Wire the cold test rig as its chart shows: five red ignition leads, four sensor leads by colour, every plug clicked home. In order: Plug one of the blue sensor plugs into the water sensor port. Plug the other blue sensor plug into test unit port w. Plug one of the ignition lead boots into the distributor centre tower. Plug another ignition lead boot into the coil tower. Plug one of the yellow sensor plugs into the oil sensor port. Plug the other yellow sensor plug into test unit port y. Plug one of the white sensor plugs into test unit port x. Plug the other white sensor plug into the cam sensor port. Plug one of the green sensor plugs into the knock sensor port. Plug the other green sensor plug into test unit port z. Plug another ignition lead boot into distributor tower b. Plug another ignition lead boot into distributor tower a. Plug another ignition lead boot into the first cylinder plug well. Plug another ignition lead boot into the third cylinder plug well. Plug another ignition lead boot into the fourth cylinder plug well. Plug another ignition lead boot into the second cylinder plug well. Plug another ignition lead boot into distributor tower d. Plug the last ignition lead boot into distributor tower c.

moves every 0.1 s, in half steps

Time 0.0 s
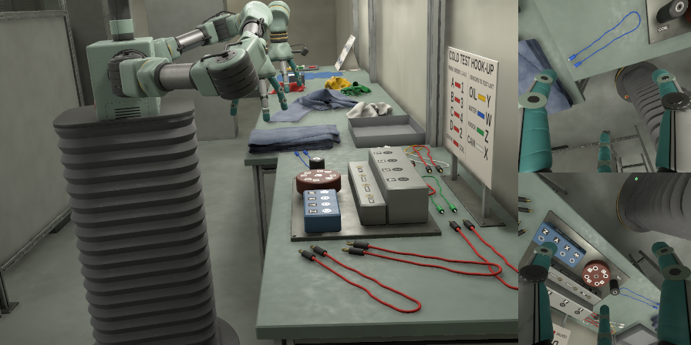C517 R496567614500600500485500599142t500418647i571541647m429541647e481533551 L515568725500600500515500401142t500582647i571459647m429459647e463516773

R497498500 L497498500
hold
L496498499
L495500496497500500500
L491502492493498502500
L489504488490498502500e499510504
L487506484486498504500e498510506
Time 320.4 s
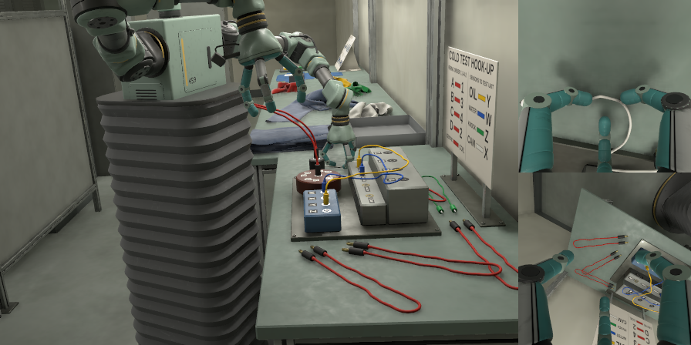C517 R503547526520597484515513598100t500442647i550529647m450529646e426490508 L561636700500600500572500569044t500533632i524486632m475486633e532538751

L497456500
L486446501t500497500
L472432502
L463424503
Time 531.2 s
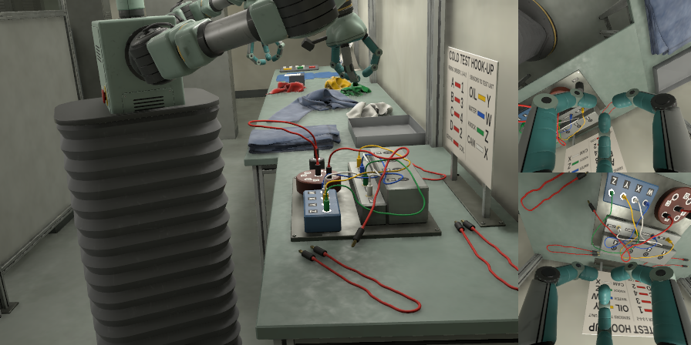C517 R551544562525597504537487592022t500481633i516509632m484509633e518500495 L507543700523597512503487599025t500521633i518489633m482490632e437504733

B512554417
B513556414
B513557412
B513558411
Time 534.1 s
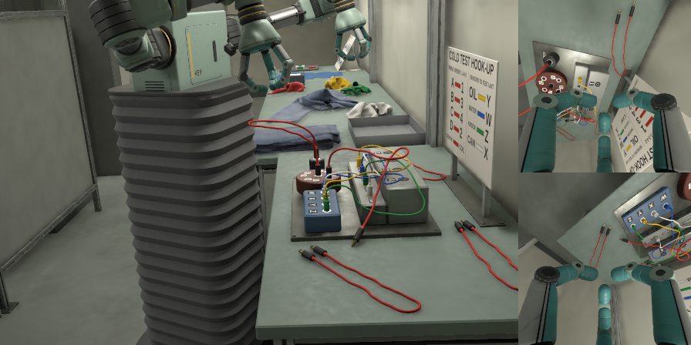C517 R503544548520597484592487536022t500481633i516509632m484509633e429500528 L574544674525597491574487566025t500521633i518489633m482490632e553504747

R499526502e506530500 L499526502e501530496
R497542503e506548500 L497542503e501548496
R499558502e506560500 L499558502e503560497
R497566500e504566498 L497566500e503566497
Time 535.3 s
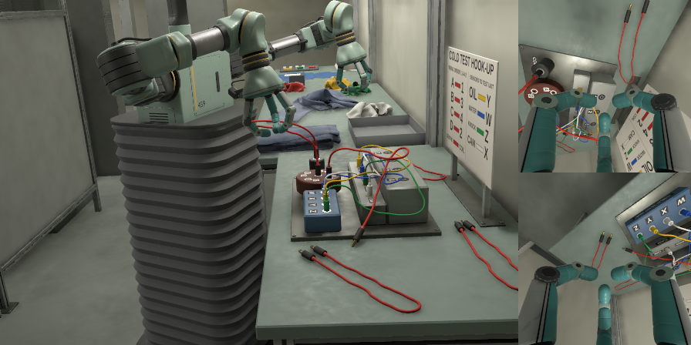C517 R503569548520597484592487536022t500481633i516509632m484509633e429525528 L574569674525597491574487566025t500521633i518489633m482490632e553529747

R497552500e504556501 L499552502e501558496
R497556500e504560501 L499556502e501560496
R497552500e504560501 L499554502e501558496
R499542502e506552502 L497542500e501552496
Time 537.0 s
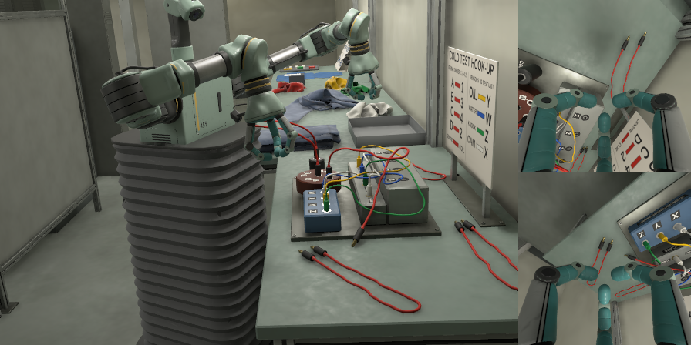C517 R503582547520597484592487536022t500481633i516509632m484509633e429538528 L583576683517598513555480581025t500521633i518489633m482490632e552532741

L580536570533446502500
L577556567535450499500
L574574568535452496500
L566594561534456494500
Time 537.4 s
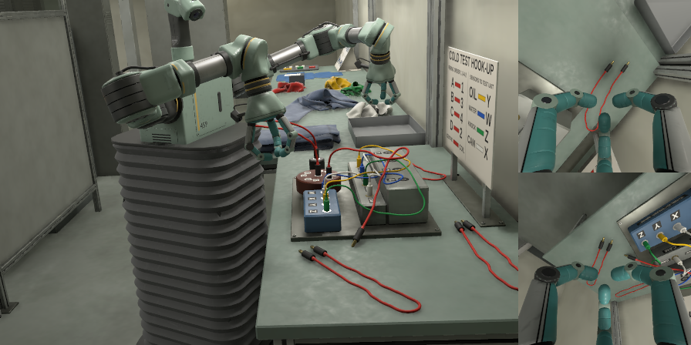C517 R503582548520597484592487536022t500481633i516509632m484509633e429538528 L596584694509593535530464588025t500521633i518489633m482490632e555532735

L560610556532460493500
L551626545528464492500
L541638538526470491500e527600450
L529648527522474490500e523608451
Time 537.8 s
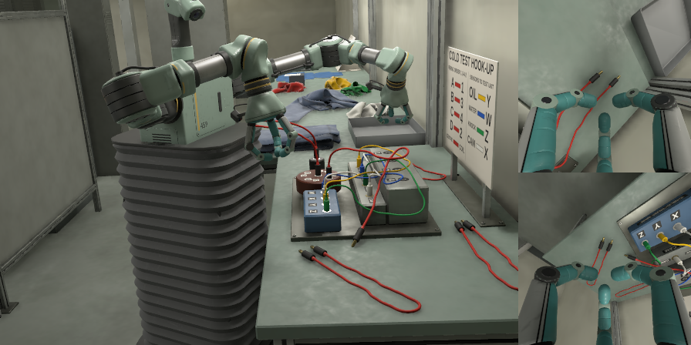C517 R503582548520597484592487536022t500481633i516509632m484509633e429538528 L605603703502586551510449585025t500521633i518489633m482490632e559543727

L520650520518480491500
L510630513512486495500
L504602508
L499560504
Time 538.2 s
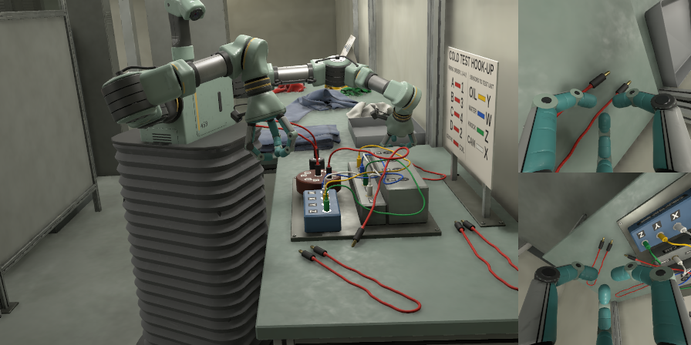C517 R503582548520597484592487536022t500481633i516509632m484509633e429538528 L608625706499581559500441581025t500521633i518489633m482490632e561559721

hold
hold
hold
hold
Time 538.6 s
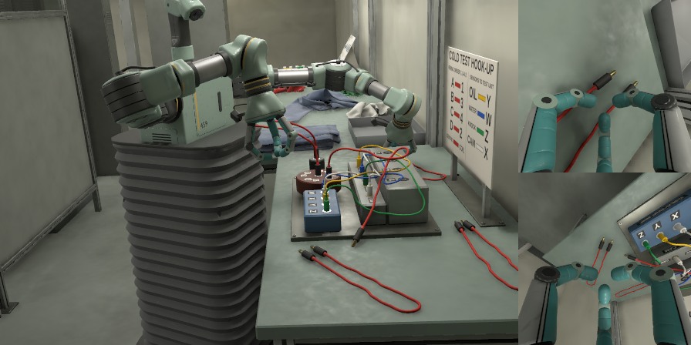C517 R503582548520597484592487536022t500481633i516509632m484509633e429538528 L608629706500581559500441581025t500521633i518489633m482490632e561561721

L487508512
L479516524500502500500
L469526537500504500500
R497496503 L469528539
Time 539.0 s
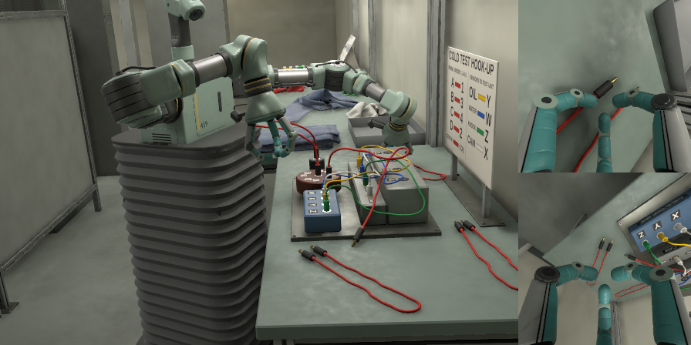C517 R503582547520597484592487536022t500481633i516509632m484509633e429538528 L605632709500581559501441581025t500521633i518489633m482490632e561562724

L477528530
L486528520
L494522508
L497514503t500496500i496502500m503502500
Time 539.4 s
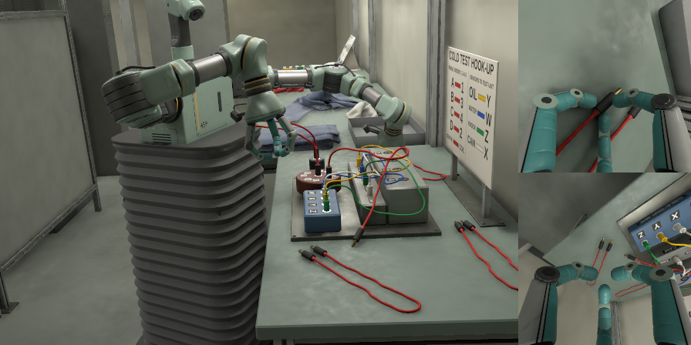C517 R503582548520597484592487536022t500481633i516509632m484509633e429538528 L603636712501581559501441581025t500521633i518489633m482490632e560564729

L499508502t500495500i496503500m504503500
Lt500495500i496502500m504502500
L497506503t500496500i495502500m504502500
L497508503t500501500i499500500m501500500
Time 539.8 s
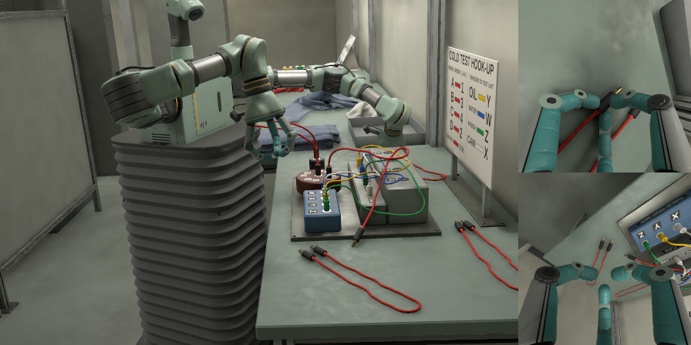C517 R503582548520597484592487536022t500481633i516509632m484509633e429538528 L603637712501581559501441581017t500517633i514492633m486492633e560565729

L497510503t500498498i495502497m505502497
L497512503
Li496501497
L497508503500500500500m504500498
L497500503
L497490503
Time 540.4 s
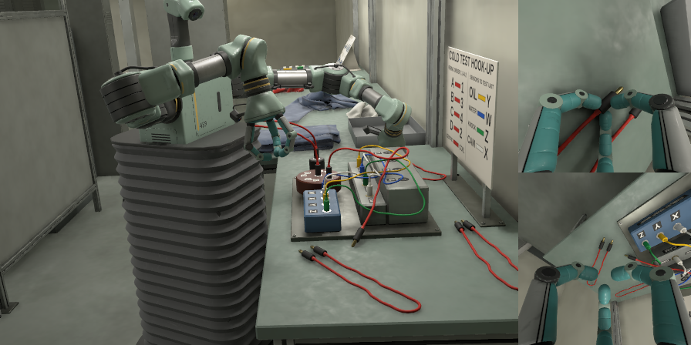C517 R503582547520597484592487536022t500481633i516509632m484509633e429538528 L603637712501581559501441581016t500518632i514494632m486494632e560565729

L497478503
L497464503m503501498
L496452502i495501498m504502498
L496448502t500498499i495502497m505502497
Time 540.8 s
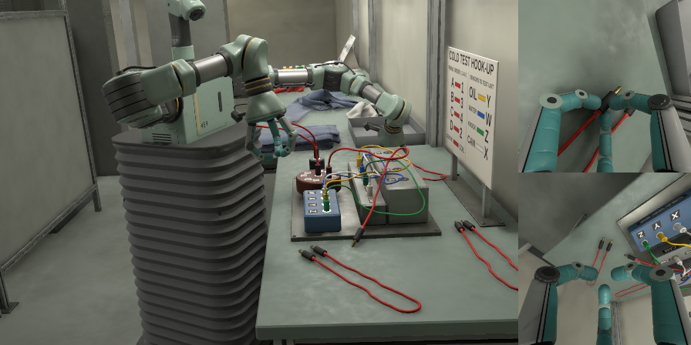C517 R503582548520597484592487536022t500481633i516509632m484509633e429538528 L603633712501581559501441581014t500515631i514494632m486494632e560562730

L497454500i494502497m506502497
L497460500t500498499i493502496m507502496
L499474502t500498499m508502495
Lt500498499i492503495m509503495
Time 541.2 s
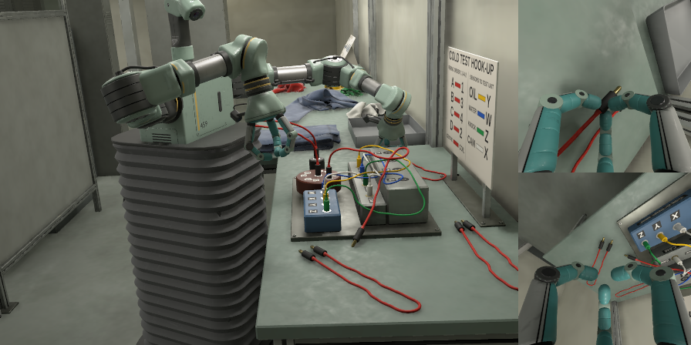C517 R503582548520597484592487536022t500481633i516509632m484509633e429538528 L603627712501581559501441581013t500514630i514494632m486494632e559558731

Lt500498499i491503494m509503494
L497496500i490504494m510503494
Lt500497499i489504493m511504493
hold
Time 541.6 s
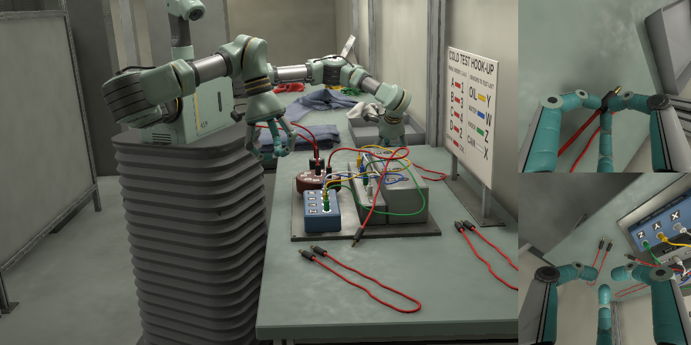C517 R503582548520597484592487536022t500481633i516509632m484509633e429538528 L603626712501581559501441581013t500513630i514494632m486494632e559558731

L497484500t500496499i488504492m512504492
L497462500t500497499
L494426495496502502500i487504491m513504491
L486386488488502505500
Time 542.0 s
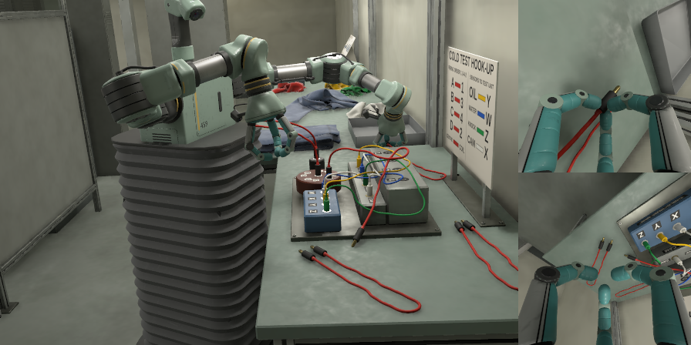C517 R503582548520597484592487536022t500481633i516509632m484509633e429538528 L603623712501581559501441581012t500513630i514494632m486494632e559555731

L477360478478504507500
L466350466470504511500
L454356453466506513500t500498500
L445366441461506515500
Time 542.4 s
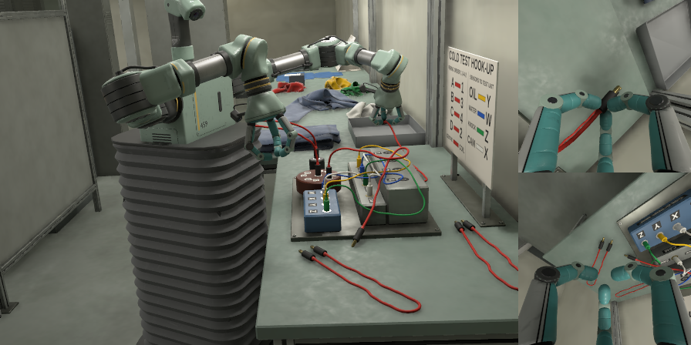C517 R503582548520597484592487536022t500481633i516509632m484509633e429538528 L598600707498589546506454589012t500513630i513494632m486494632e556540736

L436382430459508515500m514503491
L428396421456508515500
L422412413453508515500m514503490
L416426408451508514500i486504491
